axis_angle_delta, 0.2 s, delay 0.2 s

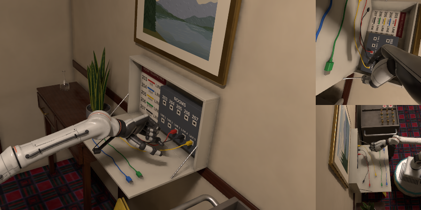R 628 153 112, 79 -32 -53, 38 92 1, 25, tips 21 34 176, 22 98 178, 9 62 106, -14 57 94, -30 56 85. Base. Camera 298 -845 821, 27 86 -44, 96 -26 7

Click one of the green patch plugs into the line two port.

position: -2.7 -0.3 -0.9; rotation: -0.01 0.01 -1.00 14.9; gripper: 2.5; thumb: 0.0 0.0 0.0; index: -0.1 0.0 0.0; middle: 0.0 0.0 0.0; ring: 0.0 0.0 -0.1; little: 0.0 0.0 0.0
base: 0.0 0.0 0.0
